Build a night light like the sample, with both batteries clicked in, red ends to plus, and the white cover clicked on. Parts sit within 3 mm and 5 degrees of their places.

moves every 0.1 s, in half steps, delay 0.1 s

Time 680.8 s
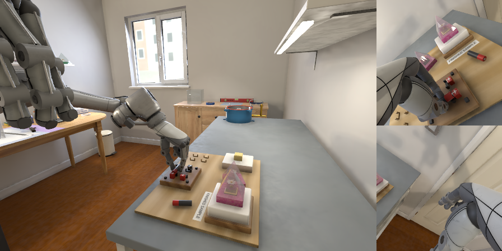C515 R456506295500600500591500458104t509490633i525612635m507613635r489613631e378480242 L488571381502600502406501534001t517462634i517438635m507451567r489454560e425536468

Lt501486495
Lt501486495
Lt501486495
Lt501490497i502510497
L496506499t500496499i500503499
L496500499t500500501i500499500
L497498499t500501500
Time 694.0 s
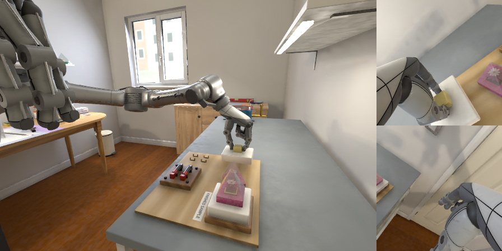C515 R456506295500600500591500458104t509490633i525612635m507613635r489613631e378480242 L541560397500600500409500541012t515469634i516431635m507452568r489453560e441523450

L434486476500556500500t501482495
L429494474501562502500t501482495
L427498472501564502500t501482495
L427498472499564503500t501482495
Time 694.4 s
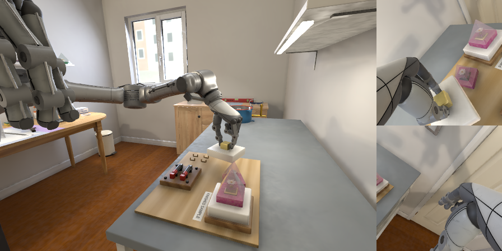C515 R456506295500600500591500458104t509490633i525612635m507613635r489613631e378480242 L528557392501600501431500572012t515469634i516431635m507452568r489453560e438521457

L425498473499564503500t501482495
L427496472499564503500t501482495
L427498472499564503500t501482495
L426498471499564503500t501482495
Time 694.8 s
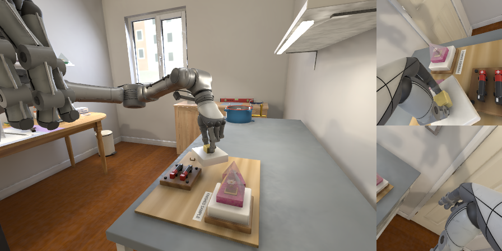C515 R456506295500600500591500458104t509490633i525612635m507613635r489613631e378480242 L513557387501600501471500596012t515469634i516431635m507452568r489453560e436521459

L424500471501564502500t501482495
L431498473501560502500t501482495
L438498477501554502500t501482494i503518494
L455498483501540502500t501482494
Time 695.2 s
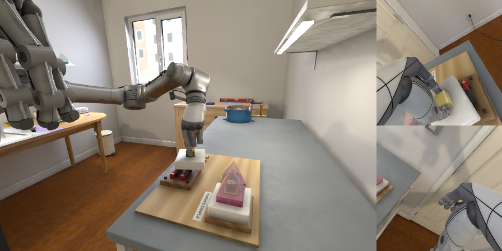C515 R456506295500600500591500458104t509490633i525612635m507613635r489613631e378480242 L498557381501600500517500599012t515469634i516431635m507452568r489453560e437522457

L474498489499522503500t501482495
L486498494499510503500t501482495
Lt501482495
Lt501482495
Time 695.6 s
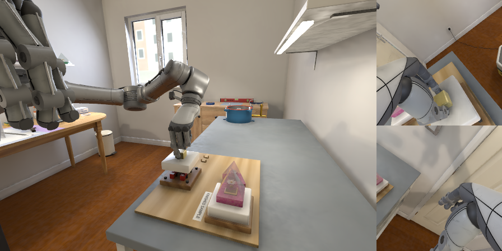C515 R456506295500600500591500458104t509490633i525612635m507613635r489613631e378480242 L492557379500600500537500593012t515469634i516431635m507452568r489453560e438523455

Lt501482495
Lt501482495
Lt501482495
Lt500482495
L497498499t500482495
Lt500482495
Lt500482495
Lt500482495
Lt500482495
L496498501t500482495
L496506501t500482495
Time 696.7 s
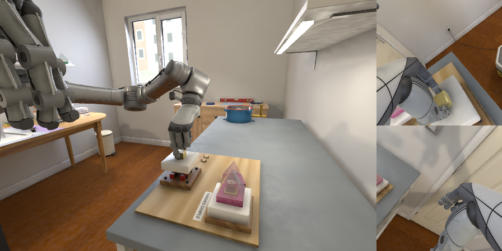C515 R456506295500600500591500458104t509490633i525612635m507613635r489613631e378480242 L492557379500600500537500593012t515469634i516431635m507452568r489453560e438523455

L497512499t500482495e503502495
L497518499t500482495
L497520499t500482495
L496520499t500482495
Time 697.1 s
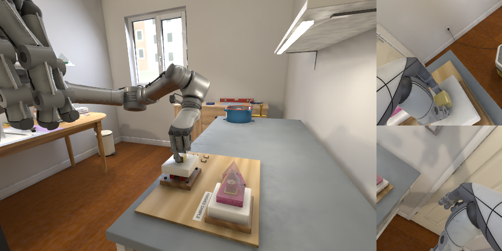C515 R456506295500600500591500458104t509490633i525612635m507613635r489613631e378480242 L492561379500600500537500593012t515469634i516431635m507452568r489453560e438524455

L497518499t500482495
L498516501t500482495
L496514501t500482495
L496514499t500482495
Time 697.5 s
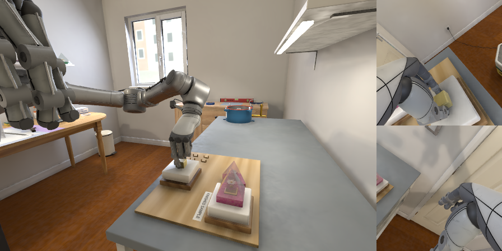C515 R456506295500600500591500458104t509490633i525612635m507613635r489613631e378480242 L492565379500600500536500593012t515469634i516431635m507452568r489453560e437526455

L497516499t500482495
L497522499t500482495
L497528499t500482495
L497530499t502482495i503517495
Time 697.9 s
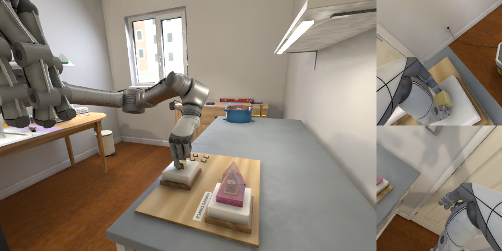C515 R456506295500600500591500458104t509490633i525612635m507613635r489613631e379480242 L492566379501600499536500593012t515470634i516432635m507452568r489453560e437527455

Lt502482495
Lt502481495
Lt502481495
L498526501t501486497i502513497
L498516501t500495499i500504499
L498506501t500501500i500499500
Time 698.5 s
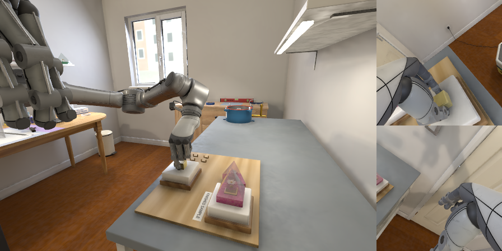C515 R456506295500600500591500458104t509490633i525612635m507613635r489613631e379480242 L492566378501600499536500593012t515470634i517432635m507452568r489453560e437527455

L498500501
L496496499
L496490499
L496480499t500502500i500499500
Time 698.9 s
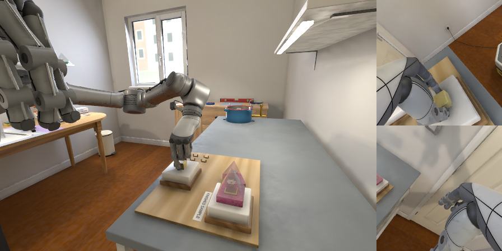C515 R457506295500600500591500458104t509490633i525612635m507613635r489613631e378480242 L492565379500600500536500593015t515472634i516429635m507452568r489453560e437527455

L497460499t499506500i500494500m500501502r500501502
L499448498502496499500t498510500i500489500m500501506r500502505
L506458498502486499500t498511500i500487500m500502508r500501506
L515474495500474500500t498510500i500488500m500501508r500501506
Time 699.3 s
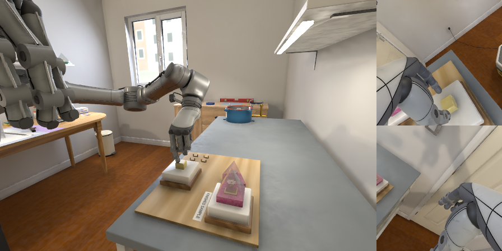C515 R456506295500600500591500458104t509490633i525612635m507613635r489613631e378480242 L492558378500600500534499594026t514479634i516421635m507453572r489455564e438524455

L527488492498458501500t499510500i500489500m500500506r500501505
L534496489499448498500t499510500i500490500m500499504r500502505
L538500488499442498500r500501503
L540498488499438498500e501498502
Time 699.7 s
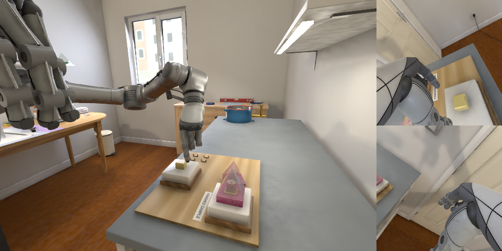C515 R456506295500600500591500458104t509490633i525612635m507613635r489613631e378480242 L499556377500600500502500600045t512491634i516407635m507453579r489457570e437523457

L540498488499438498500t500501500m500500501e502496499
L542498487499438498500
L542498487499438498500
L540498486499438498500
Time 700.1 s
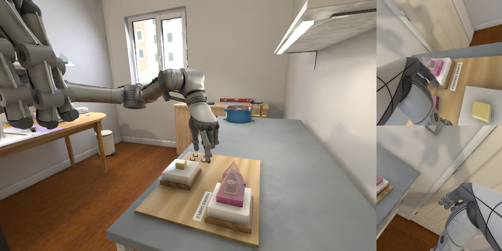C515 R456506295500600500591500458104t509490633i525612635m507613635r489613631e378480242 L509556374499600500457499590048t511493634i516406635m507453580r489457571e437522457

L540498488501438497500
L540500488501438497500
L542498487501438497500
L542498487501438497500
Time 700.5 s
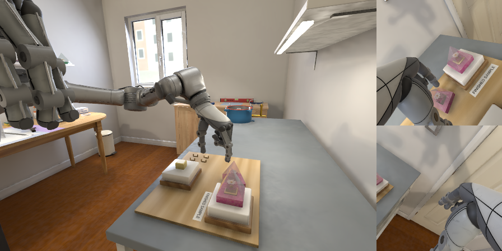C515 R456506295500600500591500458104t509490633i525612635m507613635r489613631e378480242 L519556372499600500418499557048t511493634i516406635m507453580r489457571e441524450

L540500488501438497500
L538502486501440497500
L534506487501446497500
L528510489501456497500
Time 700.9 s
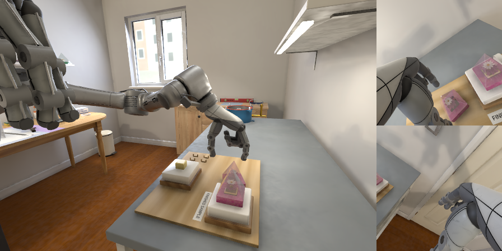C515 R456506295500600500591500458104t509490633i525612635m507613635r489613631e378480242 L528557369499600500401499517048t511493634i516406635m507453580r489457571e445527438

L515510495501472497500
L506506498501486497500
L500502500502494499500
hold
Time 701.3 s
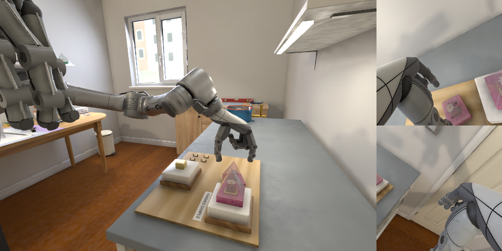C515 R456506295500600500591500458104t509490633i525612635m507613635r489613631e378480242 L531558369500600500400500503048t511493634i516406635m507453580r489457571e446528434

L497498497
hold
hold
hold
Li500499500m500500501
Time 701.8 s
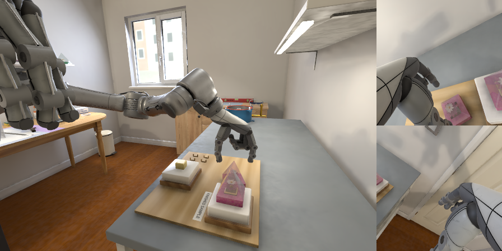C515 R456506295500600500591500458104t509490633i525612635m507613635r489613631e378480242 L531559368500600501400500503048t511493634i516406635m507453580r489457571e446528433

Lt499504500i502494501m499499512r500501506
Lt498510501i505488501m498489534r499499526
Lt498514500i506489501m499459550r498471554
Lt498512498i506489498m500444541r498441553
Lt499507498m501453519r501440532
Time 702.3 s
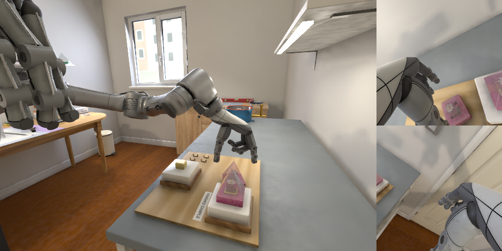C515 R456506295500600500591500458104t509490633i525612635m507613635r489613631e378480242 L531559368500600501400500503078t509505634i522393636m505430626r488446614e446528433

Lm501473502r501458507
Li501498500m501486500r501480499
hold
hold
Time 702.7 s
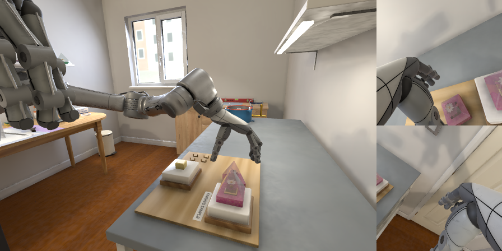C515 R456506295500600500591500458104t509490633i525612635m507613635r489613631e378480242 L531559368500600501400500503104t509510633i525387634m506390635r488389632e446528433

L496504499t501496501i500504501m500502500r500500499
L496514499t501493501i500507501m500506500r500504499
L497520499t502490501i500509501m500510500r500508500
L498522501t502490500i500510500m500511500r500510500
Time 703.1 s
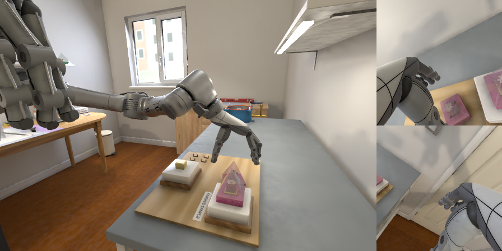C515 R456506295500600500591500458104t509490633i525612635m507613635r489613631e378480242 L531560368500600501400500503099t509506634i525391636m507390635r488389631e446529433

L496524501t502490500i500510500m500511500r500511500
L496526499t500499500i500499500m500501500r500506500
L496526499t500494500i500502500m500503500r500506500
L496526499t500498500m500502500r500502500
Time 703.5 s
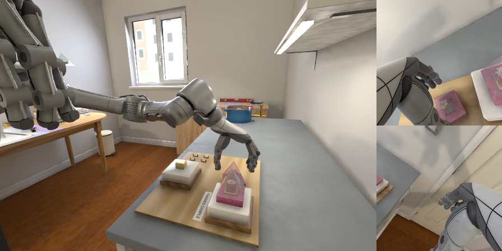C515 R456506295500600500591500458104t509490633i525612635m507613635r489613631e378480242 L531567368500600501400500503080t511496634i525400636m507401635r488401631e445533433

L497526499i500506499m500505500r500505500
L497522499t501497500i500502500m500505500r500505500
L496518499i500503500m500505500r500505500
L496516499t501496500i500505500m500505500r500505500
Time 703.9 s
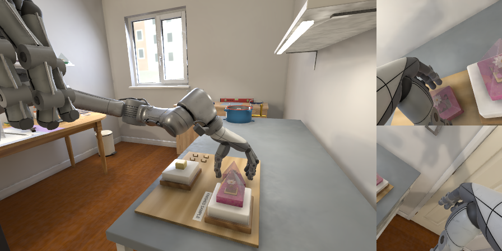C515 R456506295500600500591500458104t509490633i525612635m507613635r489613631e378480242 L531572368500600501400500503071t511493634i525405636m506406635r488406631e444535433

L497512499t501496500i500503500m500505500r500505500
L498506501i500504500m500505500r500505500
L498502501t501496500i500504500m500505500r500505500
Lt501496500m500505500r500505500
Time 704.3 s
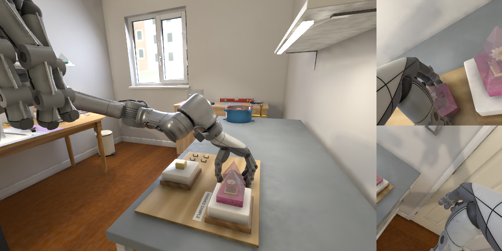C515 R456506295500600500591500458104t509490633i525612635m507613635r489613631e378480242 L531575368500600501400500503062t512488634i525409636m506412636r489412631e443537433

Lt501496500i500504500m500505500r500505500
Lt500501500i500505500m500500499r500501500
Li500505500m500499500r500499500
Li500505500
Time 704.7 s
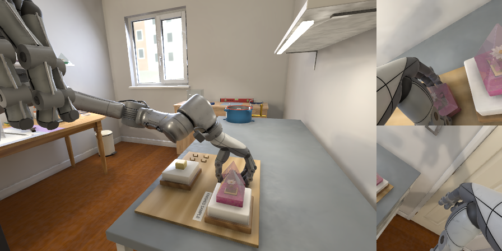C515 R456506295500600500591500458104t509490633i525612635m507613635r489613631e378480242 L531576368500600501400500503057t512488634i525415636m506415635r488416631e443537433

Lt500496500i500501500m500501500r500501500
Lt501489499i500503499m500503499
Lt501483499i500506499m500505499r500502500
Lt501484498i499508499r500502500
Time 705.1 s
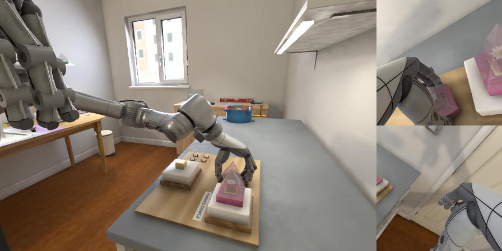C515 R456506295500600500591500458104t509490633i525612635m507613635r489613631e378480242 L531576369500600501400500503055t513486634i525416635m506415635r488416631e443537433

Lt501485498i499509499m500506499
Lt501485498r500503499
Lt501485498
L497494499t501485498
L497488499t501485498r500502500
L496480499t501485498e506486498
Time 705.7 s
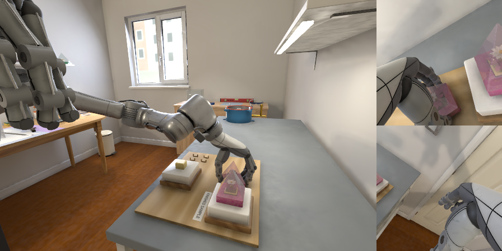C515 R456506295500600500591500458104t509490633i525612635m507613635r489613631e378480242 L531575368500600501400500503054t513486634i525416635m506416635r488416631e443537433

L492458500t501485498
L486438502500502500500t501485498
L466430506500508500500t501485498
L445436511500514500500t500485498
